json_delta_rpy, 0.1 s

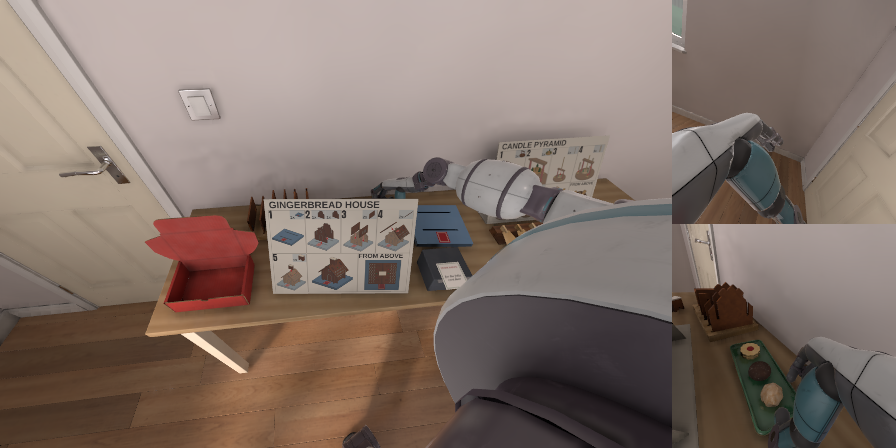R 565 -578 827, -3 35 -94, 100 8 0, 28, tips 24 24 134, 24 92 136, 9 54 93. L 536 462 1076, 81 -12 -57, -14 -99 0, 119, tips 21 14 152, 30 -130 154, 6 -130 154. Base. Camera 135 -46 1507, 53 -38 -76, -58 -81 0

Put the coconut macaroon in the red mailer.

{"right": {"position": {"x": 3.6, "y": 9.6, "z": -3.9}}}
